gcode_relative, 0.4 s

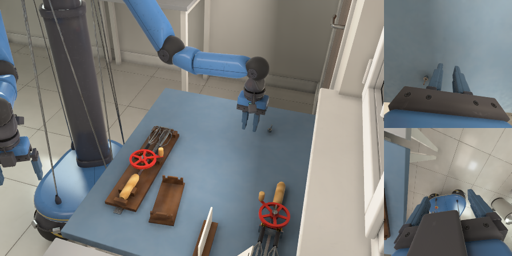R 588 -113 859, 0 0 -100, 0 -100 0, 94. L 439 611 819, 0 -1 -100, -53 -85 1, 26. Camera 1436 212 1631, -77 15 -61, 19 98 0

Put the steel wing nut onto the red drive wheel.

T2 G91 G1 X-17.1 Y73.8 Z-13.6 A0.0 B-0.1 C1.8 S26.2
